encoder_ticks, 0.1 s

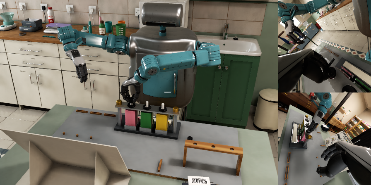R joints 145 77 -113 108 115 -71 -13, 462 -328 253, -1 1 -100, 72 70 0, 32, tips 15 23 124, 24 70 125, 6 70 125. L joints 118 8 -102 74 136 -60 -49, 484 -74 180, -1 1 -100, 24 97 1, 15, tips 15 -32 124, 23 -61 125, 7 -62 125. Torso joints 243. Base. Camera 1622 247 834, -86 -21 -46, -24 97 0
3699,2922,768,3277,3351,1241,1904,32,15,23,124,24,70,125,6,70,125,3388,2144,889,2888,3600,1361,1490,15,15,-32,124,23,-61,125,7,-62,125,243,0,0,2048

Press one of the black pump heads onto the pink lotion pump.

3698,2921,768,3276,3351,1242,1904,32,15,23,124,24,70,125,6,70,125,3385,2145,887,2889,3597,1362,1490,2,15,-32,124,23,-61,125,7,-62,125,243,0,0,2048
